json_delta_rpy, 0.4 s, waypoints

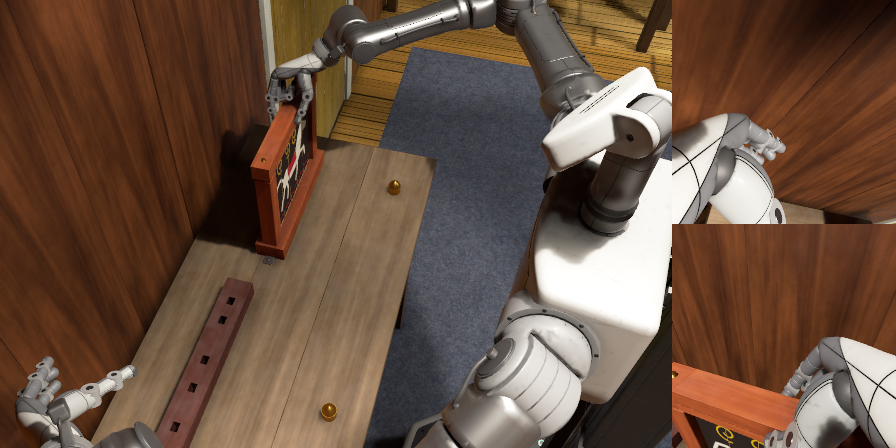R 698 -299 294, -5 53 -85, 99 16 4, 21, tips 14 24 134, 16 72 135, 7 48 68, -11 47 60. L 619 435 488, 12 -91 -40, -92 -25 29, 104, tips 9 10 133, 25 -112 135, 7 -113 135, -11 -113 131. Base. Camera 155 692 1305, 25 -58 -78, -92 -39 0

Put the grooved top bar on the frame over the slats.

{"right": {"position": {"x": -0.3, "y": -0.1, "z": -7.8}, "grip": 0.05, "thumb": {"thumb_x": 1.0, "thumb_y": 43.0, "thumb_z": -17.0}, "index": {"index_x": 7.3, "index_y": -40.0, "index_z": -18.8}, "middle": {"middle_x": 0.0, "middle_y": 0.1, "middle_z": 0.0}, "ring": {"ring_x": 0.0, "ring_y": 0.5, "ring_z": 0.6}}, "left": {"position": {"x": -0.4, "y": 0.0, "z": 0.2}, "rotation": {"roll": -0.2, "pitch": -0.2, "yaw": 0.0}, "thumb": {"thumb_x": 0.0, "thumb_y": -0.1, "thumb_z": 0.0}, "index": {"index_x": 0.0, "index_y": -0.1, "index_z": 0.0}, "middle": {"middle_x": 0.0, "middle_y": 0.1, "middle_z": 0.0}}, "base": {"forward": 0.3, "left": 0.1, "turn_left": 0.0}}
